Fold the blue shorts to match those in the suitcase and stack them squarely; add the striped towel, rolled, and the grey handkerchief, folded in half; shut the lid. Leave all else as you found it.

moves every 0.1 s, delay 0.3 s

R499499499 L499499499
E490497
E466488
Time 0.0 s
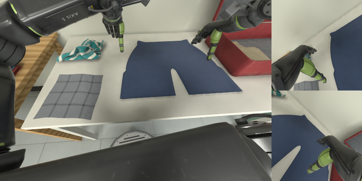C558 R576567344500600500482500598096t515488623i521606624m504606625r487607622l472604602e627522259 L484566358501600501520500402096t515512623i521394624m504394625r487393622l472396602e421532299 E488558

E432477
E401466
E382460
E381459
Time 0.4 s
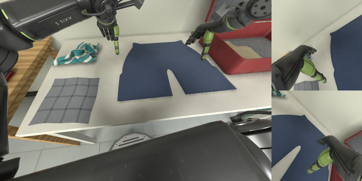C556 R562567351499600500470500595096t515488623i521606624m504606625r487607622l472604602e623523274 L469566354500600500531500405096t515512623i521394624m504394625r487393622l472396602e414533288 E482555

E398465
E429476
hold
hold
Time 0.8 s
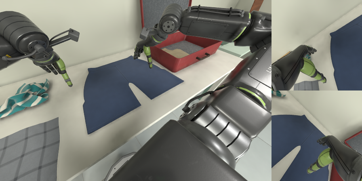C546 R497571363499600500428500569096t515488623i521606624m504606625r487607622l472604602e588526324 L414570321500600501573500431096t515512623i521394624m504394625r487393622l472396602e397536237 E453546

hold
hold
hold
hold
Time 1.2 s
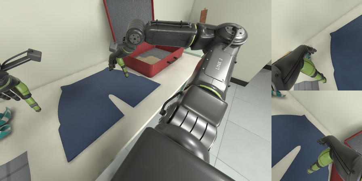C544 R479572361499600500419500559096t515488623i521606624m504606625r487607622l472604602e574527335 L403571308500600501581500442096t515512623i521394624m504394625r487393622l472396602e397537222 E446543

R501498500
R508495506500503500500
R516492513500507500500
R525489521501511500500
R532486528501514500500e514498487
R534485531500515500500
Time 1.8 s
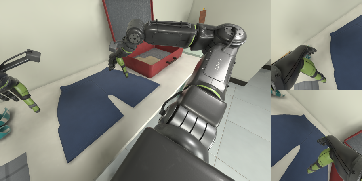C544 R482571363500600500421500562096t515488623i521606624m504606625r487607622l472604602e576529334 L403571308500600501581500442096t515512623i521394624m504394625r487393622l472396602e397537222 E446543

R535486531500516499500
R535489531500516499500
R535490532501516499500
R535492533501515499500
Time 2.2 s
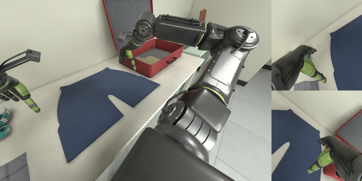C544 R495566376499600500435500576096t515488623i521606624m504606625r487607622l472604602e582527328 L403571308500600501581500442096t515512623i521394624m504394625r487393622l472396602e397537222 E446543

R534494534501515500500
R534497534501513500500e501497497
R534498534501511499500
R534498533500511499500
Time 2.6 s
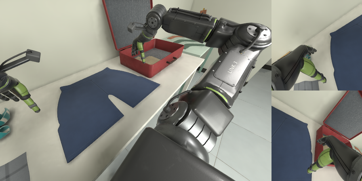C544 R509563388500600500453500588096t515488623i521606624m504606625r487607622l472604602e584526325 L403571308500600501581500442096t515512623i521394624m504394625r487393622l472396602e397537222 E446543

R534498534500511500500
R534498535501510500500
R533498535501510500500
R533497534501510500500
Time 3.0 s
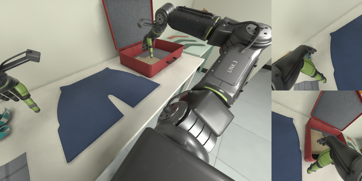C544 R526562405500600500472500596096t515488623i521606624m504606625r487607622l472604602e583526326 L403571308500600501581500442096t515512623i521394624m504394625r487393622l472396602e397537222 E446543

R533497535501510499500e487504513
R532498535501510499500e482502517
R530498534501510500500e479503518
R524498528501508500500e479501515
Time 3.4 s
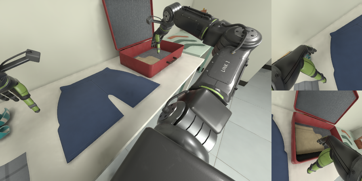C544 R541562421500600500487500599096t515488623i521606624m504606625r487607622l472604602e579529331 L403571308500600501581500442096t515512623i521394624m504394625r487393622l472396602e397537222 E446543

R517499520501505500500
R508498510501503499500
hold
R500497499501500500500
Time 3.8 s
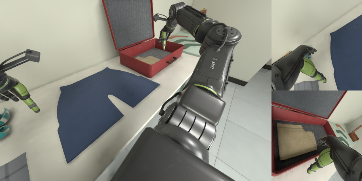C544 R554562434500600499500501600096t515488623i521606624m504606625r487607622l472604602e570529338 L403570308500600501581500442096t515512623i521394624m504394625r487393622l472396602e397537222 E446543

R500498498
hold
hold
hold
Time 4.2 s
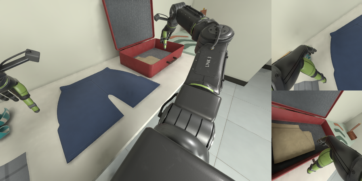C544 R555562436500600500501500600096t515488623i521606624m504606625r487607622l472604602e569529338 L403570308500600501581500442096t515512623i521394624m504394625r487393622l472396602e397537222 E446543

hold
R500498498
R501497497
hold
R500498497
hold
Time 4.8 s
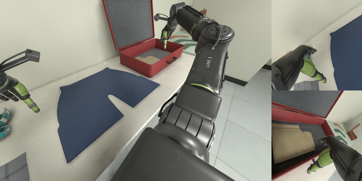C544 R555562436500600500501500600096t515488623i521606624m504606625r487607622l472604602e570529338 L403570308500600501581500442096t515512623i521394624m504394625r487393622l472396602e397537222 E446543

hold
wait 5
R500497499 L500498499
R500492499e499494501 L500492499e501493502
R500484498e500486501 L500484499e501484501
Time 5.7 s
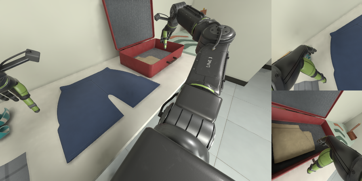C544 R555562435500600500501500600096t515488623i521606624m504606625r487607622l472604602e570529338 L403570308500600501581500442096t515512623i521394624m504394625r487393622l472396602e397537222 E446543

R500476498e499480501 L500477498e501479501
R500474498e497478501 L500475498e501478502
R500474498e498478501 L500475499e502478502
R500478498e499481501 L501479499e501479502
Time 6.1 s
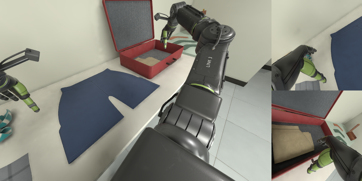C544 R555561436500600500501500600096t515488623i521606624m504606625r487607622l472604602e570528338 L403570308500600501581500442096t515512623i521394624m504394625r487393622l472396602e397537222 E446543

R500485498e502484501 L501485499e500483501
Re502492501 Le500491501
hold
hold
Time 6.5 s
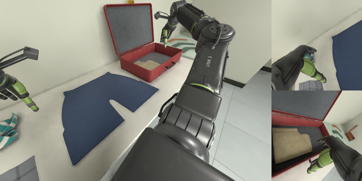C544 R555561435500600500501500600096t515488623i521606624m504606625r487607622l472604602e570528338 L403570308500600501581500442096t515512623i521394624m504394625r487393622l472396602e397537222 E446543

R501497498
hold
R499499496t500502500i500499500r500499500l500499500 L498499497t500498500i500501500r500501500l500501500
R493504490500498500500t500506502i500497501m500498500 L492500493500499500500t500494502i500503501m500502500
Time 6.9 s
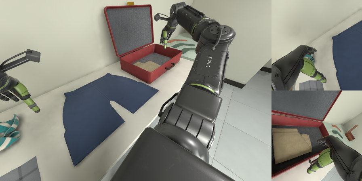C544 R555562436500600500501500600096t515488623i521606624m504606625r487607622l472604602e570529338 L403571308500600501581500442096t515512623i521394624m504394625r487393622l472396602e397537222 E446543

R486509483500497500500t500503501m500496500r500497500l500498501 L486502487500497500500t500497501m500504500r500504500l500502501
R478514474500495500500r500497500e521505487 L479504482500496500500r500503500
R472518468500493500500t500502500i500496500m500496500r500496500l500498501e521499483 L472505478500495500500t500498500i500504500m500504500r500504500l500502501
R469520465500493500500t500507501i500496501m500499500r500497500l500498502 L469506476500495500500t500493501i500504501m500501500r500503500l500502502
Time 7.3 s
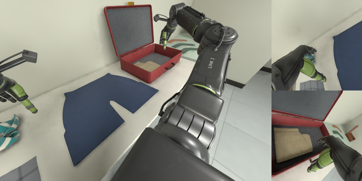C544 R552564432500600500499500600096t515492624i521603625m504604625r488605622l472603603e574530336 L399571305500600500583500444096t515508624i521397625m504396625r487395622l472397603e396537219 E446543

R467522465499493500500t500504500i500496500m500496500r500496500l500500501 L469506475500495500500t500496500i500504500m500504500r500504500l500500501
R467521465499492500500t500506501i500496501m500497500l500497502 L470506476500495500500t500491501i500505501r500503500l500503502
R467521465499492500500t500516502i500491501m500494500r500495500l501495503 L470506477500495500500t500498499i500503499m500504500r500504500l501500500
R467519465499493501500t500501500i500501500m500499500 L471506477500495500500t500496500i500501500m500502500r500504500l500504502
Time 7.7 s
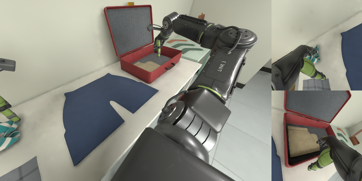C544 R540572421500600501490499599089t515496625i521599626m504601625r488601622l472601604e581530331 L388574297500600500586500449089t515503625i521401626m504399625r488399622l472399604e392539212 E446543

R466518465499493501500t500508500i500497500m500497500r500496500l500497502 L470505477500494500500t500486500i500507500m500505500r500505500l500505502
R466517465500492500500t500494498i500501499m500496500r500497500 L471505477500494500500t500498500i500501500m500501500
R465518465500492500500t500497499m500495500r500496500l500497501e497498502 L471505477500494500500t500490500i500506500m500504500r500504500l500504502
R464517465499492500500t500497499i500499499m500496500l500498501 L471506477500495501500t500505499i500501499m500505500
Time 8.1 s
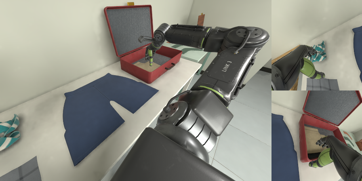C544 R525581406500600500479500598076t515504626i521595626m504597625r488596622l473596606e584528327 L375577288500600500590500456079t515498625i521405626m504403625r488404622l472402606e389542202 E446543

R464516466499491500500t500501499i500497499m500497500r500497500 L471506478500495501500t500495500i500502500m500502500r500503500l500503501
R464516467500489500500i500496500 L470505477500495500500t500505500i500501500m500503500
R464516467500489501500t500508500i500497500m500497500l500499500 L469505476500495500500t500502500i500503500m500504500r500503500l500502501
R463517467500489501500t500501500m500499500l500499500 L468505474501495500500t500497500m500502500
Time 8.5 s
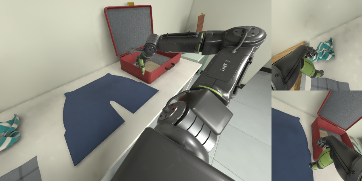C543 R507590390501600500465500594073t515503625i521592625m504591625r488591622l473592608e582529329 L361580277500600500593500464067t515492625i521410625m504409625r488409621l472408608e387545192 E446543

R463516468500489500500t500501500r500499500l500499500 L467505474501496500500t500499499i500502500m500504500r500503500l500503501
R463516469500489500500t500498500m500499500l500499501 L467505474500496500500t500492500i500505500
R462516469500488500500i500499500r500498500 L467505475500495500500t500500499i500502500m500504500r500503500l500503500
R462515469500488500500 L469505476500495501500t500494500i500503500m500502500
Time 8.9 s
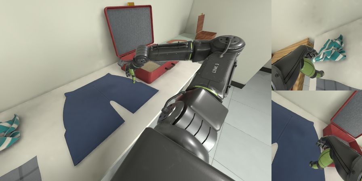C543 R491597376500600501450500587067t515506624i521589625m504589625r488590622l473591608e578539337 L347583267500600501596500471063t515490625i521413625m504412625r488413621l472411609e387547185 E446543

R463514468500489500500t500501500e466572514 L470505477500495501500t500501500i501500500m499500500r500503500l500502500
R463512467500489501500t500506500i500497500m500499500r500499500 L473505479500496500500i500501500m500502500
R463510465500489501500t500501500i500499500m499500500r500499500l500499500 L476504480500496500500t500501500m500501500r500503500l500502500
R464509463500488500500t500506500i500496500m500497500r500499500 L481504483500495501500t500495500i500503500m500501500
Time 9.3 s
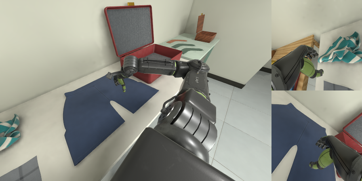C544 R474605363500600500436500577067t515506624i521588625m504588625r488588622l473589609e566569345 L333586256500600500598500478055t515486624i521417625m504415625r488416621l472414609e387549181 E446543

R466507462500488500500t500501500i500499500m500499500r500498500l500499500 L485504487500495501500t500499500i500503500m500503500r500502500l500502500
R468504460500489500500t500499500m500498500 L491504493500496500500t500493500i500504500
R470501458500489500500t500498500i500499500m500498500r500498500l500499500 L496504497500497500500t500501500i500501500m500503500
R472500457500489500500t500499500i500499500 L500504499
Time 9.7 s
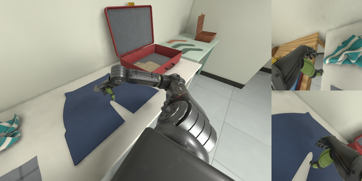C543 R460609349500600500425500566060t515511624i521585625m504586625r488587622l473588609e553582347 L325588250500600500599500484053t515485625i521418625m504417625r488418622l472416609e387550180 E446543

R473500456499490500500t500501500m501500500r500499500l500498500 L501503499r500501500l500501500
R475499454499490501500t500506500i500497500m500499500l500499500 L501503499
R477498454500490501500t500501500i500499500r500498500l500499500 L501503499
R479498453500490500500t500505500i500497500m500498500 L501503499
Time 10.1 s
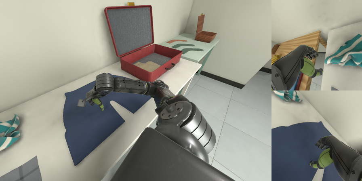C543 R445610329501600500414500551060t515509624i521584625m504585625r488585622l473587609e530594345 L323590249500600500599500487050t515486625i521420625m504420625r488419622l472417609e387551180 E446543

R480498452500491500500t499500500i500499500m500499500l500499500 L501503499t500499500i500501500
R482498452499491500500t500499500m500498500l500499500 L501503500m500501500
R484497451499490500500t500499500m500499500r500498500l500498500e462502484 L501502500r500501500l500501500
R485497451500490501500m500498500l500499500 L502502500
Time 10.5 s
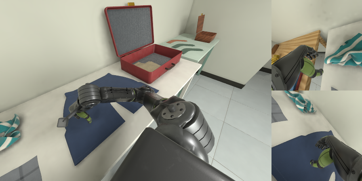C543 R435609308500600501407500538053t515514624i521581625m504583625r488583622l473585609e512598340 L323592249500600500599500487051t515486625i521420625m504420625r488420622l472418609e387551180 E446543

R487496451500491501500m500499500l500499500 L502502500
R489495450499491500500t500505500i500497500m500499500 L501502500
R490494449499491500500t501500500i500499500r500499500l500499500e464487483 L501501500t500499500i500501500
R491494449499491500500t500506500i500496500m500497500l500499500e464472491 L501501500m500501500
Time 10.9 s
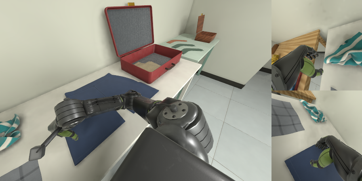C543 R428608287500600501403500524054t515513624i521581625m504582625r488581622l473583609e495599332 L323594249500600500599500487049t515485625i521421625m504421625r488421622l472419609e388552180 E446543

R493493450500491500500t500501500i500499500m500499500r500498500l500498500e464465491 L502501501
R494492449499491500500t500505500i500497500m500499500l500499500e465463488 L502501501
R495492449499491500500t500499500i501500500m500498500l500499500e466461483 L502501500t500499500i500501500r500501500l500501500
R497491449499492500500t500498500e468461479 L501501500
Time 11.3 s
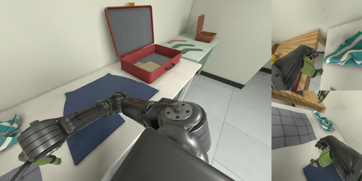C543 R424606264500600501401500510047t515517624i521578625m504580625r488580622l473582609e479590325 L323595249500600500599500487048t515485625i521422626m504422625r488421622l472419609e388553180 E446543

R498490451499492500500t500498500r500499500l500499500e472466475 L501501500
R499491460500493500500e478471476
R501493472500495501500i499500500e486478484
R501496486e493487491
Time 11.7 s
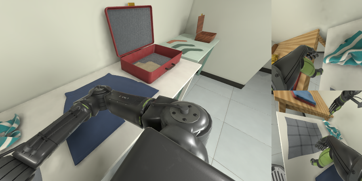C543 R422603242500600500400500498047t515516624i522578625m504578625r488579622l473581609e465573316 L323596249500600500599500487047t515484625i521423626m504422625r488421622l472420609e388553180 E446543

R501498496e498496497
R501499500499500500500
L501499500
hold
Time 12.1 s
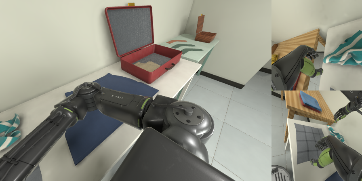C543 R421601235500600501400500493047t515516625i521578625m504578625r488579622l473580609e461567312 L323596249500600500599500487046t515484625i521423626m504422625r488421622l472420609e388553181 E446543

hold
R502499501 L502498500
R502499502 L503497500
R502499502
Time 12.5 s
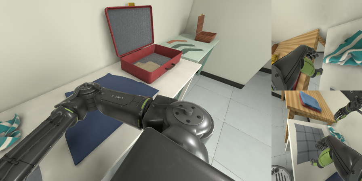C543 R421601235500600500400500493047t515516625i521578625m504578625r488579622l473580609e461567311 L323597249500600500599500487046t515484625i521423626m504422625r488421622l472420609e388553180 E446543

hold
hold
hold
B500501495
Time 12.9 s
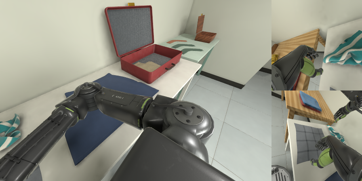C543 R421601235500600500400500493047t515516625i521578625m504578625r488579622l473580609e461567312 L324596249500600500599500487046t515484625i521423626m504422625r488421622l472420609e388553180 E446543

B500503486
B500506476
B499509466
B499511456
B499513447
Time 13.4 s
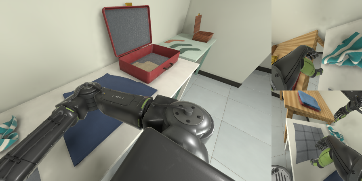C543 R421601235500600500400500493047t515516625i521578625m504578625r488579622l473580609e460567312 L323596249500600500599500487046t515484625i521423626m504422625r488421622l472420609e388553179 E446543

B500514440
B500516433
B500518428
B500519425
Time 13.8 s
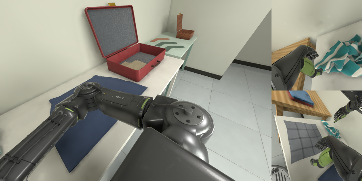C543 R421601235500600500400500493047t515516625i521578625m504578625r488579622l473580609e461567312 L323596249500600500599500487046t515484625i521423626m504422625r488421622l472420609e387553180 E446543

B500519422
B499519420
B499519421
B500519423
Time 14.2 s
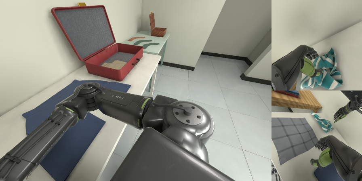C543 R421602235500600500400500493047t515516625i521578625m504578625r488579622l473580609e461567312 L323596249500600500599500487046t515484625i521423626m504422625r488421622l472420609e388553180 E446543

B500518426
B500517431
B500515437
B499514444
